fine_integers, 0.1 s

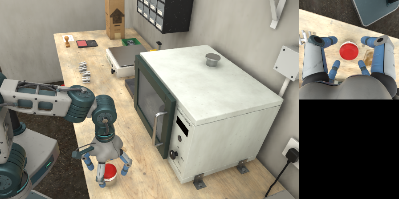R 450 105 964, 0 0 -100, -26 97 0, 95, tips 0 -57 158, 57 0 157, 0 57 157, -57 0 158. Camera 752 -341 1657, -28 76 -59, 92 39 6
45006,10550,96435,4125,-31124,-8,9537,0,-5740,15760,5713,0,15746,0,5697,15746,-5704,0,15758

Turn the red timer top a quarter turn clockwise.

44975,10577,95596,4132,-31174,3,9577,0,-5787,15760,5684,0,15764,0,5660,15769,-5742,0,15759
